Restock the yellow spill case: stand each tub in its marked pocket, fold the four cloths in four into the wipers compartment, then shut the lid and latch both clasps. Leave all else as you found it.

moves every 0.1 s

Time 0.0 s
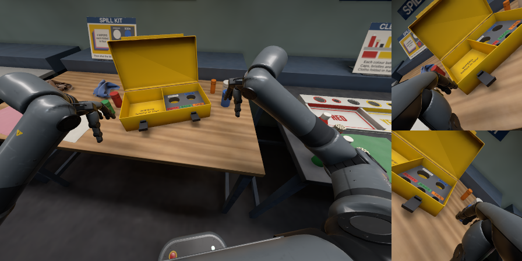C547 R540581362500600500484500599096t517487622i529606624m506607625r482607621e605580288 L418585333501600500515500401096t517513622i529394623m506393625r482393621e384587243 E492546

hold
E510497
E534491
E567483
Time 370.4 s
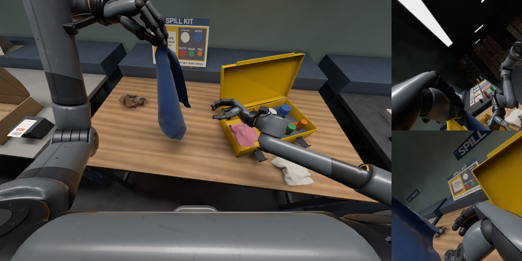C555 R522600342404529498498499600038t517520624i526574625m506574624r487540567e624575249 L479538346567574493426567507000t515459625i524448625m506452625r486457556e415582294 E500555

R506499497499495500500 L508500491500514500500
R505499497500494499500 L508499490500514500500
R505499497500494499500 L508500490500515500500
R505500497500495499500 L508500491500515501500
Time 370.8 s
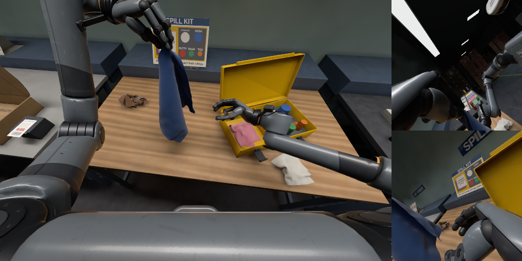C555 R524600340405529490489500599038t517520624i526574625m506574624r487540567e626567252 L483538341564574479430567524000t515459625i524448625m506452625r486457556e420580298 E500555

R505499497500495499500 L509500491500514501500e506489508
R505499498500495500500 L509500490500514500500e501488506
R505499498500495500500 L508500490499514500500e505489507
R504500497500495499500e500494503 L508499490499515500500e510491508
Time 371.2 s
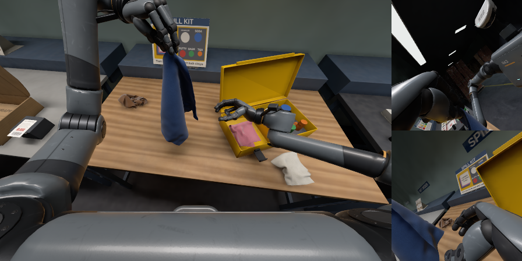C555 R527600339406530483482500598038t517520624i526574625m506574624r487540567e626562254 L486538337557574466436567538000t515459625i524449625m506451625r486457556e422575301 E500555

R504500498500496499500e500495502 L509499490500515500500e509490508
R504500498500497500500 L509500490500514500500e505488507
R503499498500497500500 L508500490500514500500e508490506
R502499498500497499500 L508500490500514500500e513492507
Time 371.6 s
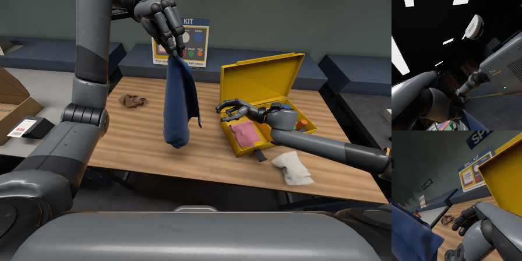C555 R528600338407531478477500597038t517520624i526574625m506574624r487540567e626560255 L490538332549574454446567551000t515459625i524449625m506451625r486457556e426571304 E500555

R502499498500497499500 L508500491500514500500
R502499499500497500500 L508500492500512500500
R502500499 L507499493500510500500
R501500499500499500500 L505500495500508500500
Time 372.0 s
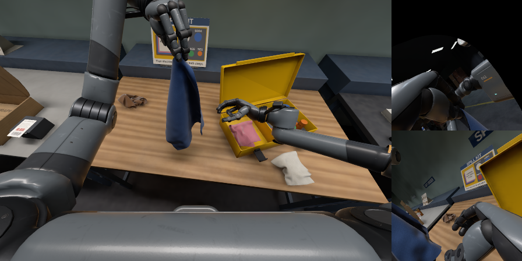C555 R529599337408531475474500597038t517520624i526574625m506574624r487540567e626558256 L492538328541574447454567559000t515459625i524449625m506451626r486457556e432568306 E500555

L502500496500505500500
L500500498
hold
hold
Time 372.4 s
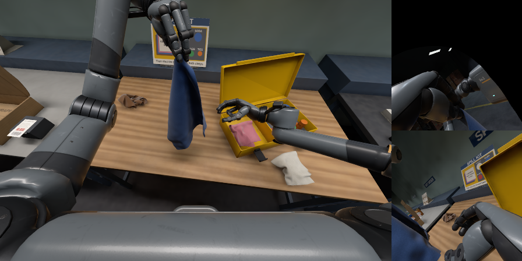C555 R529599337408531475474500596038t517520624i526574625m506574624r487540567e627558256 L493538327539574446457567561000t515459625i524449625m506451626r486457556e433567307 E500555

hold
hold
hold
hold
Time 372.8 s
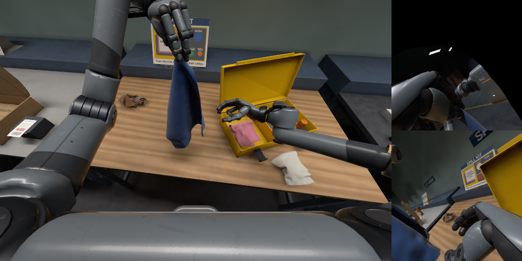C555 R529599337408531475474500596038t517520624i526574625m506574624r487540567e626558256 L493538328539574446457567561000t515459625i524449625m506451626r486457556e432567307 E500555

hold
hold
hold
hold
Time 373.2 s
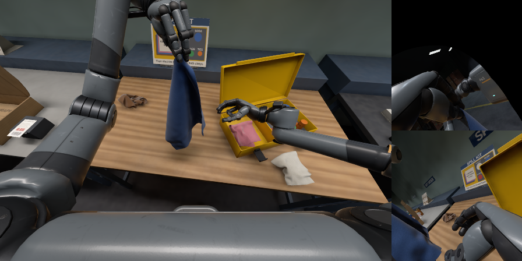C555 R529599337408531475474500596038t517520624i526574625m506574624r487540567e626558256 L493538328539574446457567560000t515459625i524449625m506451626r486457556e432567307 E500555

hold
hold
hold
hold
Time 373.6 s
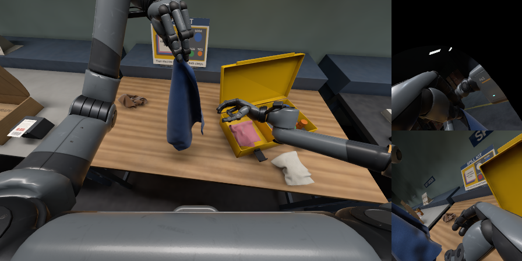C555 R529599337408531475474500596038t517520624i526574625m506574624r487540567e626558256 L493538328539574446457567560000t515459625i524449625m506451626r486457556e432567307 E500555

hold
hold
hold
hold
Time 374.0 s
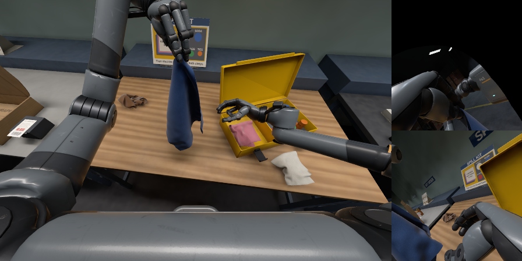C555 R529599337408531475474500596038t517520624i526574625m506574624r487540567e626558256 L493538328539574446457567560000t515459625i524449625m506451626r486457556e432567307 E500555

hold
hold
hold
hold
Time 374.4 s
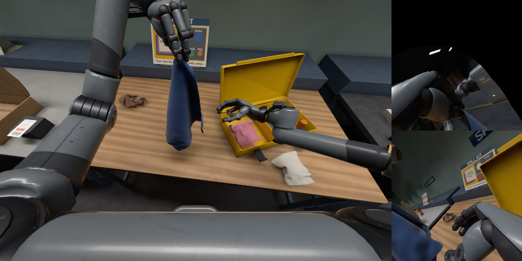C555 R529599337408531475474500596038t517520624i526574625m506574624r487540567e626558256 L493538328539574446457567560000t515459625i524449625m506451626r486457556e432567307 E500555

hold
hold
hold
hold
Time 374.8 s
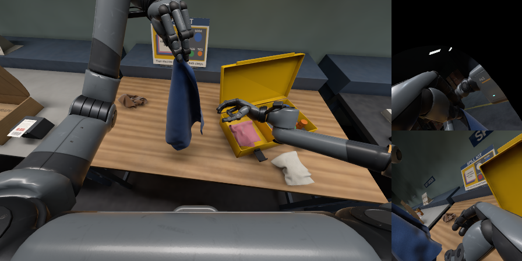C555 R529599337408531475474500596038t517520624i526574625m506574624r487540567e626558256 L493538328539574446457567560000t515459625i524449625m506451626r486457556e432567307 E500555

hold
R499500501t500502500i500497500m500498500 L499500501500499500500
R498500501500502500500t500503500i500498500m500499500 L498500503500497500500e493498499
R497500502500504501500t501509498i500496499m500496499r500500499 L495499505500494500500
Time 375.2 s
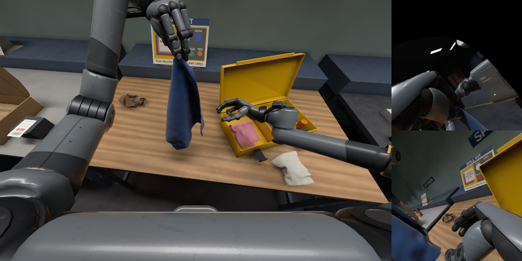C555 R528600338408531476475500597035t517521624i526572625m506573624r487540567e626559256 L492538328540574446455567560000t515459625i524449625m506451626r486457556e431567307 E500555

R495499502500505501500t500502500i500498500m500499500r500500501 L493499506500492500500
R493499503500506501500t500506499i500496499m500497499r500500499 L492500508500490500500
R492500504501507501500t499497500i500501500m500500501r500500501 L492500509500489500500
R492500504501507501500t500497500i500501500 L492500509500489500500
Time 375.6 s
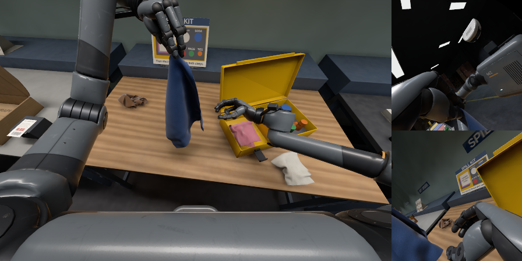C555 R526599340406529486485499599028t517525623i526570624m506571624r487540567e626563254 L489538333548574453446567552000t515459625i524449625m506451625r486457556e426568305 E500555

R492500505500508502500 L492500509500488500500
R492500505500508502500 L492499509500488500500
R492500504500508502500 L491500509500489500500
R492500504500508501500 L491500509500489499500
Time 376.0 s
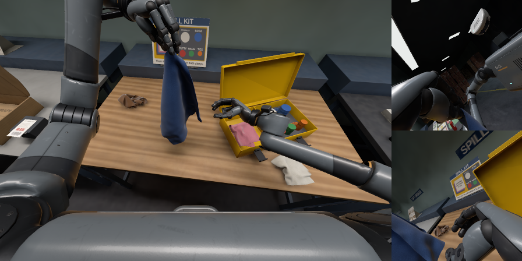C555 R523599342404527495495499600031t517523623i526571624m506571625r487540567e624573251 L486538336554575461439567543000t515459625i524449625m506451625r486457556e421569303 E500555

R492500505500508501500 L492500509500488500500
R491500505501509501500 L492499509500488500500
R491500505501509502500 L492499509500489500500
R492500504500508502500 L492500509500489500500
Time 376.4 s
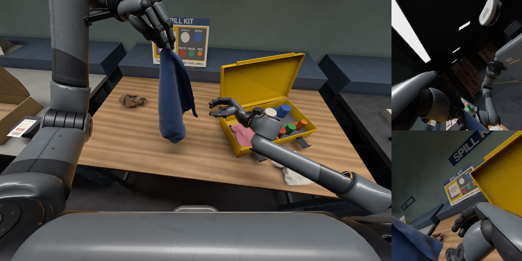C555 R519599345404525509509499600031t517523623i526571624m506571625r487540567e620585247 L483538341561574472432567530000t515459625i524448625m506452625r486457556e416571300 E500555

R492500504500508502500 L492500509500489500500
R492500505501508501500 L492500509500488500500
R492500505500508501500 L492500509500488500500
R491499505500508502500 L492500509501489500500
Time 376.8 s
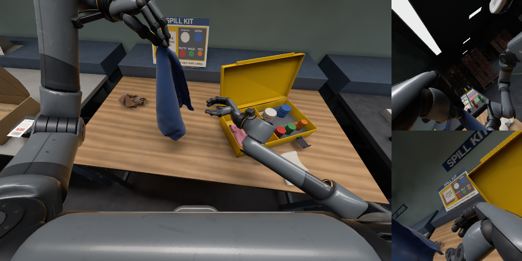C555 R516599347405523519519499598031t517523623i526571624m506571625r487540567e612597244 L480538345564575482428567519000t515459625i524448625m506452625r486457556e411573296 E500555

R491500505500509502500 L493500509501489500500
R492500505500509501500 L493499508500489500500e488501491
R492500505501508501500 L492500509500488499500e487501490
R491500505501508502500 L492500509500488499500
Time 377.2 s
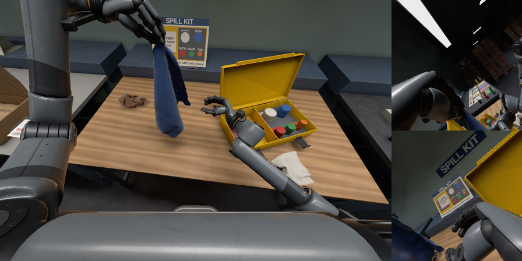C555 R512599350408521532533499594031t517523623i526571624m506571625r487540567e600608241 L476538350567574495426567506000t516459625i524448625m506452625r486457556e406574293 E500555

R491500504500508502500 L492500509500489500500
R492500504500508501500 L493499509500489500500
R493500505500507501500 L494500509500489500500
R494500504500506502500 L494500508500489500500
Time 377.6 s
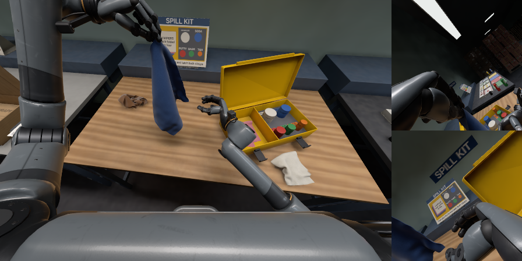C555 R509599352411519541542500591031t517523623i526571624m506571625r487540567e588616238 L473538354567574504426567495000t516459625i524448625m506452625r486457556e402575289 E500555

R494500503500505501500 L494500506500491500500
R496500502500504501500 L496500505500493500500
R497500501 L498500504500495500500
R499500500500501500500 L499500502
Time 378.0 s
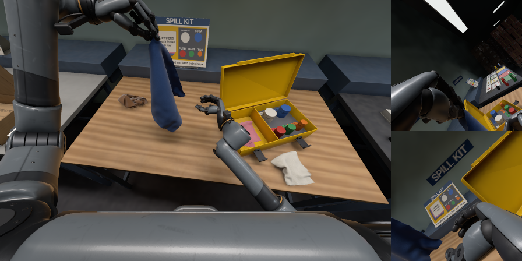C555 R507600353413518547547500588031t517523623i526571624m506571625r487540567e581619236 L471538357566574512427567486000t516459625i524447625m506453625r486457556e400575287 E500555

hold
R500499500
R500499500
hold
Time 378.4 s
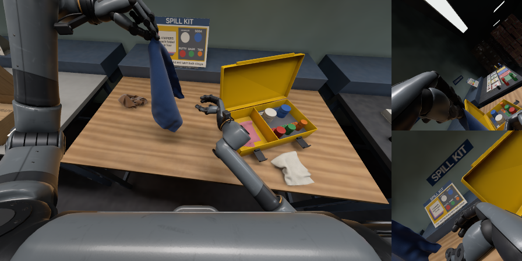C555 R507599353413518547548500588031t517523623i526571624m506571625r487540567e580619236 L471538357566574512427567486000t516459625i524447625m506453625r486457556e400575287 E500555

hold
hold
hold
hold
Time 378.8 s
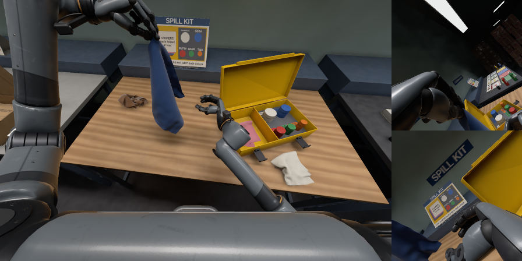C555 R507599353413518547548500588031t517523623i526571624m506571625r487540567e580619236 L471538357566574512427567486000t516459625i524447625m506453625r486457556e400575287 E500555

hold
hold
hold
hold
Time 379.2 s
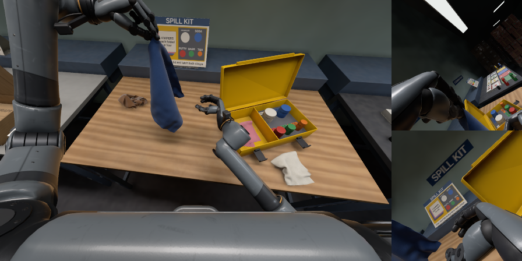C555 R507599353413518547548500588031t517523623i526571624m506571625r487540567e580619236 L471538357566574512427567486000t516459625i524447625m506453625r486457556e400575287 E500555

hold
hold
hold
hold
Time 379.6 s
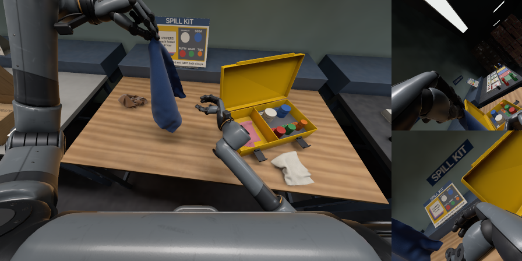C555 R507599353413518547548500588031t517523623i526571624m506571625r487540567e580619236 L471538357566574512427567486000t516459625i524447625m506453625r486457556e400575287 E500555

hold
hold
hold
hold
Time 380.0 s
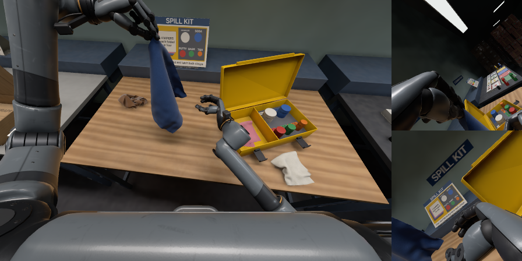C555 R507599353413518547548500588031t517523623i526571624m506571625r487540567e580619236 L471538357566574512427567486000t516459625i524447625m506453625r486457556e400575287 E500555

hold
hold
hold
hold
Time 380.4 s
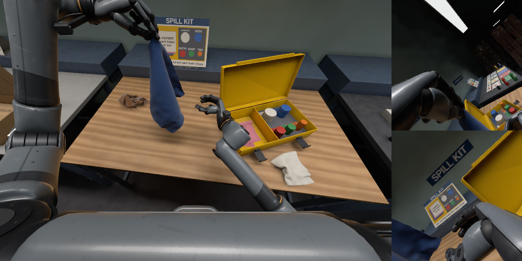C555 R507599353413518547548500588031t517523623i526571624m506571625r487540567e580619236 L471538357566574512427567486000t516459625i524447625m506453625r486457556e400575287 E500555

hold
hold
hold
hold
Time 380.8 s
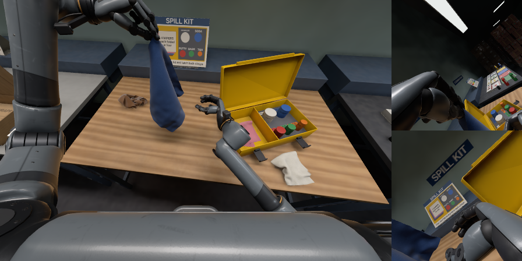C555 R507599353413518547548500588031t517523623i526571624m506571625r487540567e580619236 L471538357566574512427567486000t516459625i524447625m506453625r486457556e400575287 E500555

hold
hold
hold
R499500502500499500500
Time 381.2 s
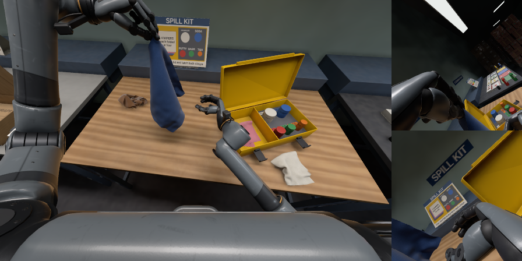C555 R507599354413518547547500588031t517523623i526571624m506571625r487540567e580619236 L471538357566574512427567486000t516459625i524447625m506453625r486457556e400575287 E500555

R499500505500497501500
R498501508501494501500
R497502511500492501500
R496501513500491501500
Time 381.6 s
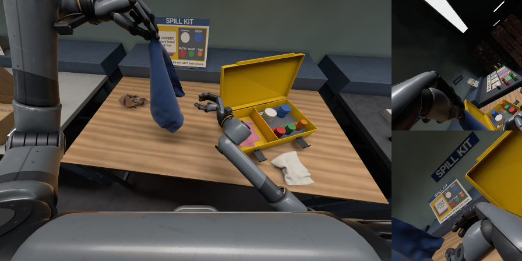C555 R506600356410516540540500591031t517523623i526571624m506571625r487540567e585617242 L471538357566574512427567486000t516459625i524447625m506453625r486457556e400575287 E500555

R496501514500490501500
R496501514500490501500
R496501514500490501500
R496501514500490501500
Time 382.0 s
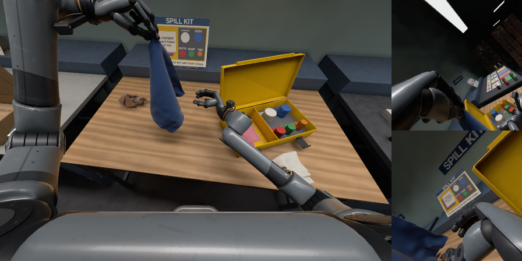C555 R503600363404514524524501597031t517523623i526571624m506571625r487540567e593610254 L471538357566574512427567486000t516459625i524447625m506453625r486457556e400575287 E500555

R496501514500490501500
R496501514500490501500
R496501514500489501500
R496501514500489501500
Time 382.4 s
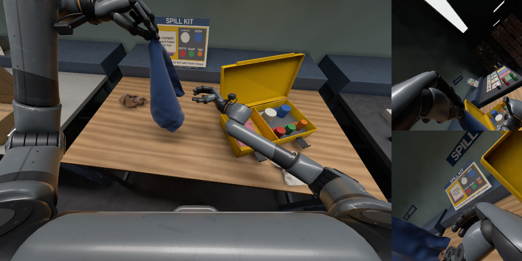C555 R501600368401512508508501600031t517523623i526571624m506571625r487540567e600599267 L471538357566574512427567486000t516459625i524447625m506453625r486457556e400575287 E500555

R496501514500490501500
R495501514500490501500
R495501515500490500500
R492501514501490500500
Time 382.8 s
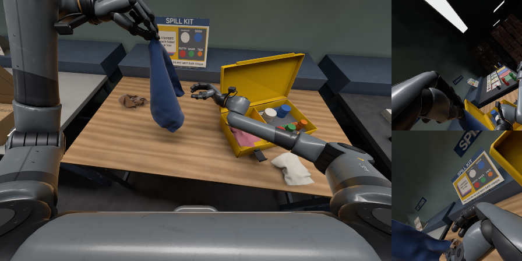C555 R498601374401511493493500600031t517523623i526571624m506571625r487540567e601586281 L471538357566574512427567486000t516459625i524447625m506453625r486457556e400575287 E500555

R488501513500491501500
R483502510500492501500
R481502506500494501500
R481501501500496501500
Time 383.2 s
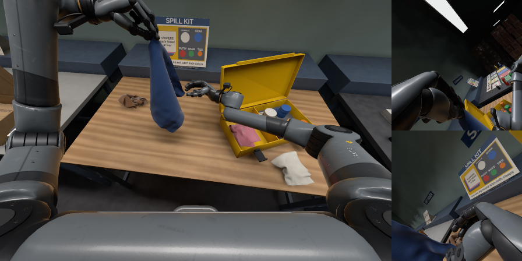C555 R491602377402509482482500598031t517523623i526571624m506571625r487540567e595579291 L471538357566574512427567486000t516459625i524447625m506453625r486457556e400575287 E500555

R482501497500497500500
R486500494
R489500492
R491501492
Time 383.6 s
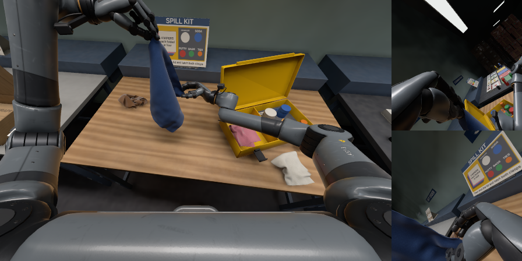C555 R486602375402509480480500598031t517523623i526571624m506571625r487540567e592581293 L471538357566574512427567486000t516459625i524447625m506453625r486457556e400575287 E500555

R493500494
R496500496
hold
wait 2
Rt500504500i500496500m500494499
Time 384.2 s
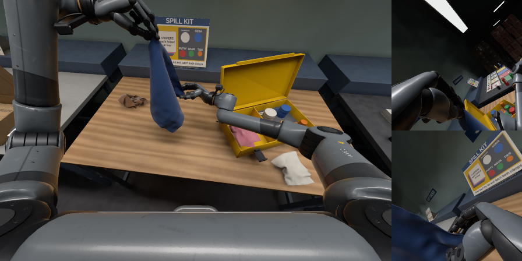C555 R484602373402509480480500598031t517523623i526571624m506571625r487540567e592582292 L471538357566574512427567486000t516459625i524447625m506453625r486457556e400575287 E500555

hold
Ri500496500m500495499
Rt500503500i500496500m500496500
Ri500496500m500496500
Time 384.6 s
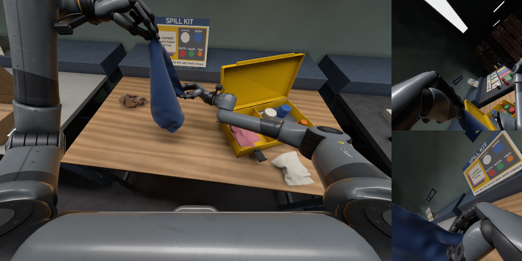C555 R484602373402509480480500598023t517527623i525566624m506565624r487540567e592582292 L471538357566574512427567486000t516459625i524447625m506453625r486457556e400575287 E500555

Rt500503500i500496500m500496500
Rt500503500i500496500m500496500
Rt500503500i500496500m500496500
Rt500503500i500495500m500496500
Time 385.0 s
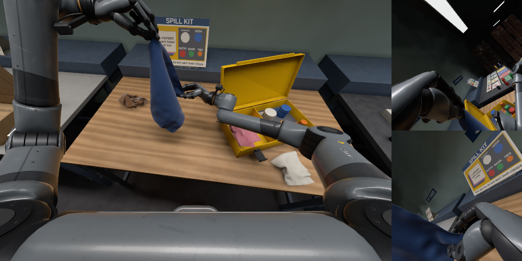C555 R484602373402509480480500598014t517530623i525561625m506560624r487540567e592582292 L471538357566574512427567486000t516459625i524447625m506453625r486457556e400575287 E500555

Rt500503500i500495500m500496500
Rt500503500i500495500m500496500
Rt500503500i500495500m500496500
Rt499503500i500495500m500496500
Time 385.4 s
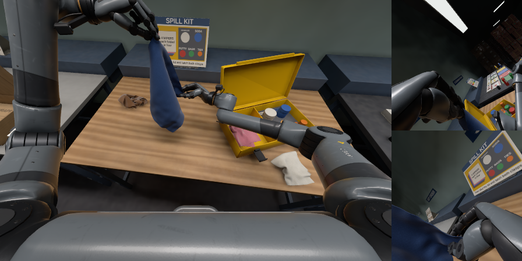C555 R484602373402509480480500598004t517534623i524554625m506554624r487540567e592582292 L471538357566574512427567486000t516459625i524447625m506453625r486457556e400575287 E500555

Rt499504500i499495499m500495500
Rt500504500i500494499m500495500
Rt500504500m500496500
Rt500505500m500497500
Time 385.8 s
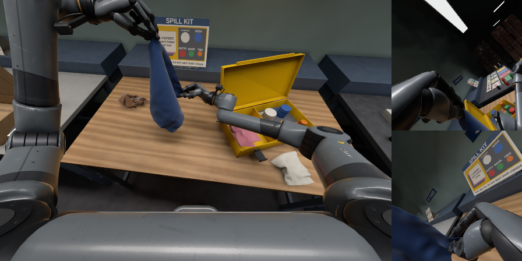C555 R484602373402509480480500598000t516536624i524550625m506549625r487540567e592582292 L471538357566574512427567486000t516459625i524447625m506453625r486457556e400575287 E500555

Rt500507500
Rt501507498i500496499m500496498r500500499
Rt502514495i499492497m500493496r500500497
Rt503520493i499489496m500490495
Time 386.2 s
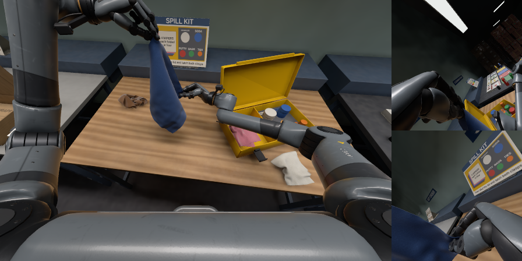C555 R484602373402509480480500598000t516537625i524550625m506549625r487540567e592582292 L471538357566574512427567486000t516459625i524447625m506453625r486457556e400575287 E500555

Rt503521492i499489495m500491495r500500497
Ri499490496r500500497
Rr500500497
Rr500500497
